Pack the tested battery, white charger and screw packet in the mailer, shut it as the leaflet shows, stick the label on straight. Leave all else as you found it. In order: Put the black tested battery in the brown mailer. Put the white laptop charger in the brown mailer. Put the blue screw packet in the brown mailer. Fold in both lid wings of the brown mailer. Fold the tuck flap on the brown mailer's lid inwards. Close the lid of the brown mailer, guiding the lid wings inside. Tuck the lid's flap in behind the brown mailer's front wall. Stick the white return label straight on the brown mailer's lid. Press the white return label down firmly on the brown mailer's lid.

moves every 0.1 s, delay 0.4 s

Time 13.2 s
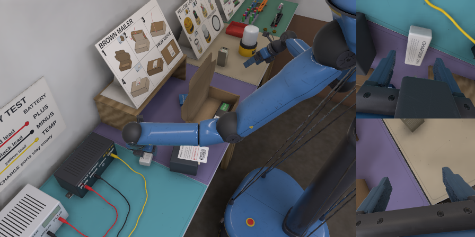C549 R595731546446580525572529562094e661683459 L469739413507593535402500520072e543670387

L501527510500501500500
L502528511
L502522509500500500460
L502514505500500501460
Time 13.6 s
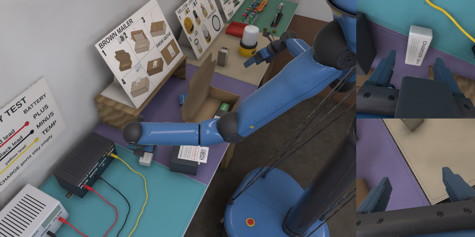C549 R595731546446580525572529562094e661683459 L469742414507593535402500520072e542669388

L501506502500500501460
hold
hold
L500500500500500500469
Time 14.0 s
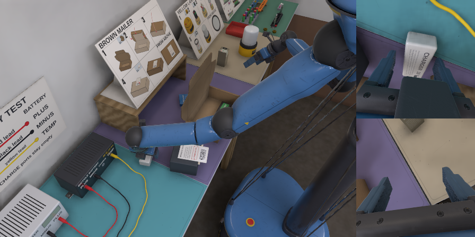C549 R595731546446580525572529562094e661683459 L469752418508593535402500521072e539667390

L500500500
hold
hold
hold
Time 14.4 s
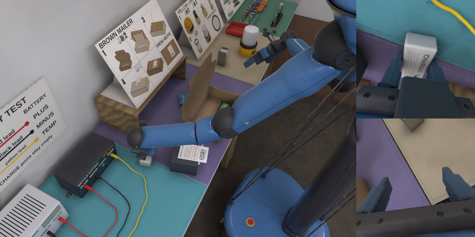C549 R595731546446580525572529562094e661683459 L470752418507593535402500521045e539667390

hold
R503497502501495500500 L504488498
R505495504503490500500 L510475495
R508494506504486500500 L516463493
R510493508504483500500 L522457493
R511492508505482501500 L531461497501501500500
R511492508506482501500 L540471502501503501500
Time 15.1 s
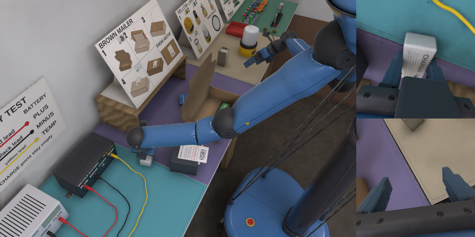C549 R596730547445580523569528566094e660683460 L471749417507593535402500521044e544670389

R510492508506483501500 L546480506501504502500
R510491509506483502500 L548486510501504502500
R510492508506482502500 L548489515502504502500
R510492508506482503500 L547491520502504502500
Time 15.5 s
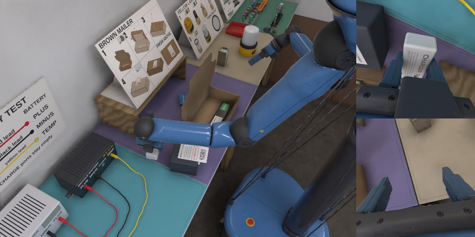C549 R600727550439578514550523584094e657684465 L482732415506593535402498521044e560678387

R510492508506483503500 L544493526502504502500
R511492509507483503500 L540496532501504502500
R511492508507483504500 L534499537501504502500
R510492508507484504500 L530500541502504502500
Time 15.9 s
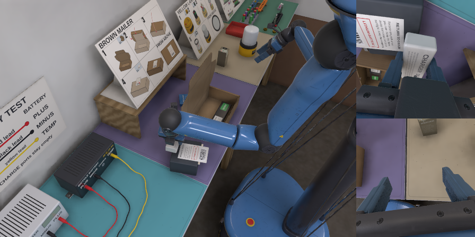C549 R604723554435576505525515596094e655684473 L502726420504593536404494527044e580683386

R508493507506486504500 L527501544502504503500
R506494505504490503500 L526502544502504503500
R504497502502495502500 L525502545502504502500
R501499501501498501500 L524502546502504502500
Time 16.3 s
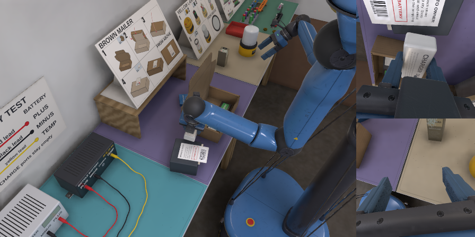C549 R609720557430572495498506600094e655683482 L519725435503593537406490532044e591684384

L523503546501504503500
L522504547501504503500
L520504548502504503500
L519504547502504502500
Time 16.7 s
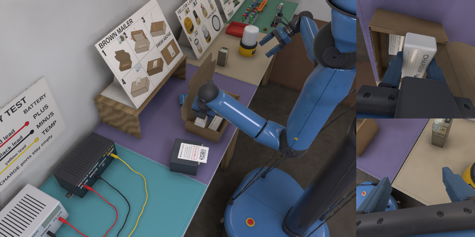C549 R612718559428569490486500599094e655683485 L531726455502592539408486538044e592684384

L517503539501503502500
L512501530501502502500
L507500517
L502500505
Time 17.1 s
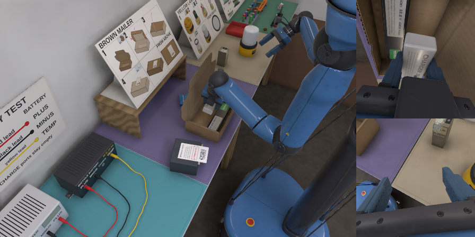C549 R611718559429569490485500599094e655683485 L540728475500592540412481543044e588684389

hold
hold
L495518503
L490536505
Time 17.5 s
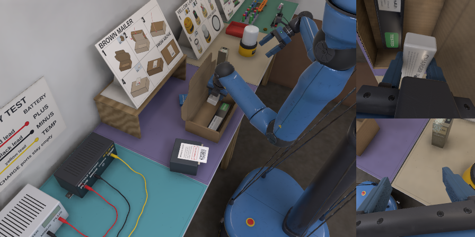C549 R611718559429569490485500599094e655683485 L545730486499591540413479545044e586683393

L489540505
L491535504
L494525503
L496516501500500500514
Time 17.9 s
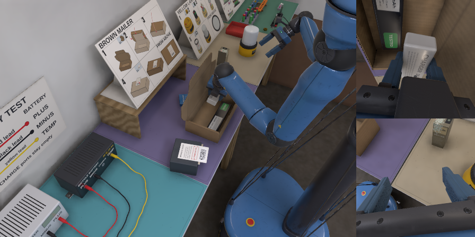C549 R611718559429569490485500599094e655683485 L543735486499591541413479545044e585683395

R501499499 L498507500500500500506
hold
hold
hold
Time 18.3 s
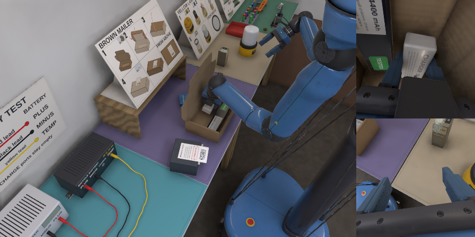C549 R611718559429569490486500599094e655683485 L540749488499591541413479545044e582682398

hold
L501498500
L503488498
L507475496
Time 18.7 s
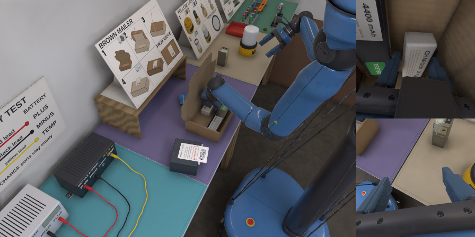C549 R612718559429569490485500599094e655683485 L539750488499591541413479545055e582682398

L510462495
L512455494
L511459495
L508470496
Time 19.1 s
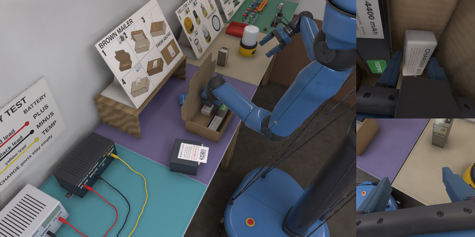C549 R611718559429569490485500599094e655683485 L540746488499591541413479545050e584683396

L504483498
hold
hold
hold
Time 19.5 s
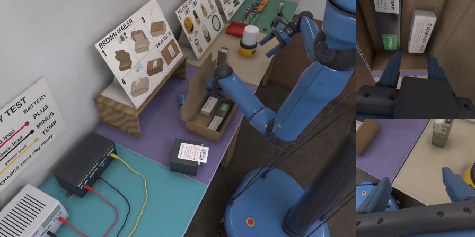C549 R612718559428569490485500599094e655683485 L545729485499591541413479545050e586683393

hold
B499497506
B498491517
B497484529
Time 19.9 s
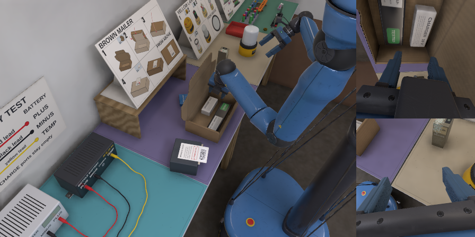C549 R611718559429569490485500599094e655683485 L545726485499591541413479545050e586683393

B496479539
B494474549
B494469558
B494465565
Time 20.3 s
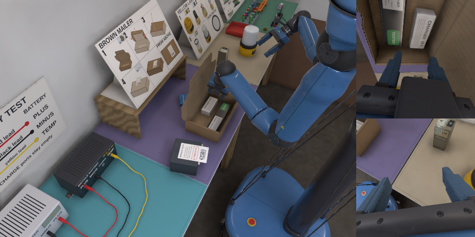C549 R607718560429569486481500598094e655683489 L544726483497591541411479540050e590683393

B493463571
B493461575
B493460576
B493460575
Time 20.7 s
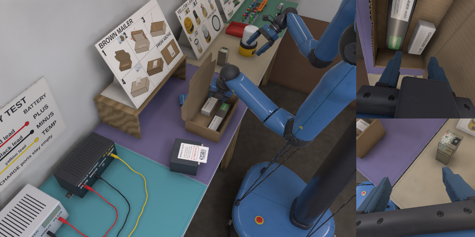C549 R593718562432569474464500593094e651683500 L544726475490591540405479525050e604683394

B493462574
B493464570
B494467564
B494471556
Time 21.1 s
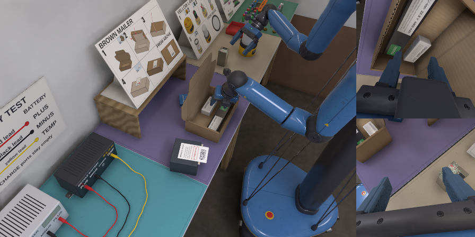C549 R573718560440569459444500583094e644683513 L546726464482591536402479502050e622683399

B495475547
B496481536
B497487525
B498493514
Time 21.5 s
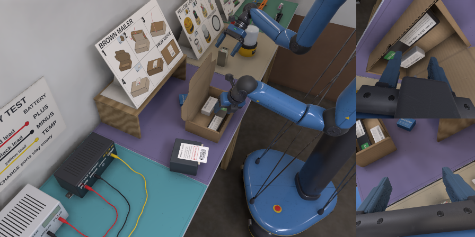C549 R556718555449569448428500570094e636683522 L548726456475591532404479483050e637683407

hold
hold
hold
hold
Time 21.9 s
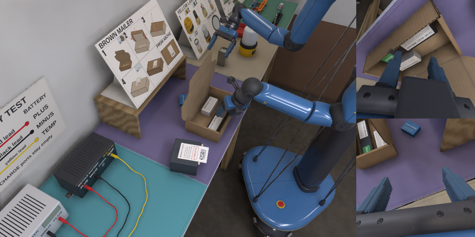C549 R550718552454569444423500564094e632683526 L550726452472591530405479475050e642683411

hold
R509499490500499500500 L500499501498512506500
R519499478500498500500 L499499501495526512500
R527498468500497501500 L500499500492536518500
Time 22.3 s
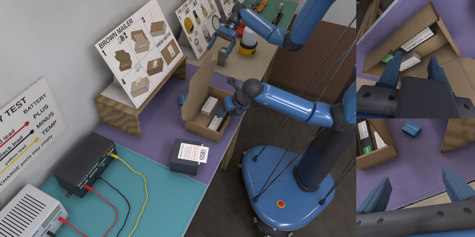C549 R550718551454569444423500564094e632683526 L550726452472591530405479475050e642683411

R528497463500496501500 L500499500490543522500
R512501471499494502500 L499499500489545525500
R490507485499492502500 L499498501488545526500
R469510503499493501500 L498499503486544527500
